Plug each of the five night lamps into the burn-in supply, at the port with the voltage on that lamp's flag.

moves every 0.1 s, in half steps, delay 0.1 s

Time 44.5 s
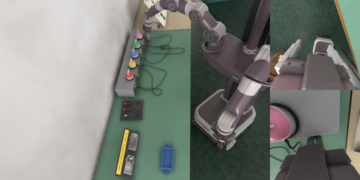C552 R475769580484599503517500599011e530675540 L558752340500600499442500582094e597654380

hold
R505498497500500500518
hold
hold
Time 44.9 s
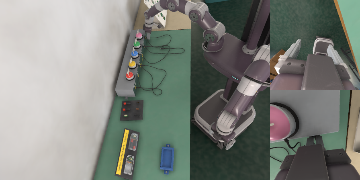C552 R475769579483599503517500599027e530675540 L558752340500600499442500582094e597654380

hold
R504496500
R512482498
R527468495498500501516
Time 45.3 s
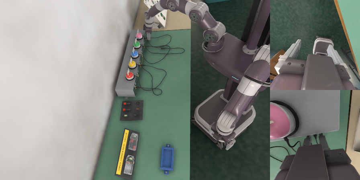C552 R476769579483599503517500599029e530675540 L558752340500600499442500582094e597654380

R554464492
R577470484
R582480468
R577494448
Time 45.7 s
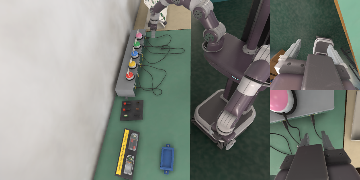C552 R488762577482598503517500599045e538665538 L558752340500600499442500582094e597654380

R562502429
R544506416
R533510408499498498500
R527514411
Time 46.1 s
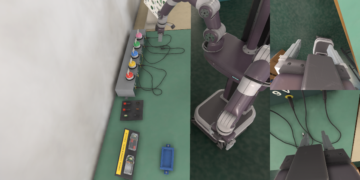C552 R500763560483598503517500599045e546655529 L558752340500600499442500582094e597654380

R521520432
R512522459
R506514481
hold
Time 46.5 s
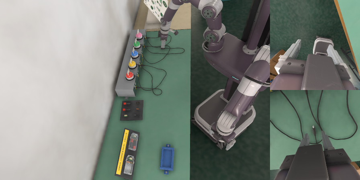C552 R504767548483599503516500599045e546653523 L558752340500600500442500582094e597654380

hold
hold
hold
R502518499500500500479
R502538499
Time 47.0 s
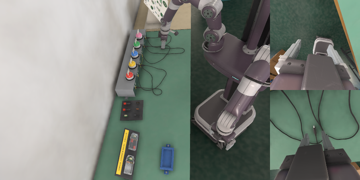C552 R504767548483599503516500599045e546653523 L558752340500600500442500582094e597654380

R502538499
R503528501
R504514500
R502504499499502503500
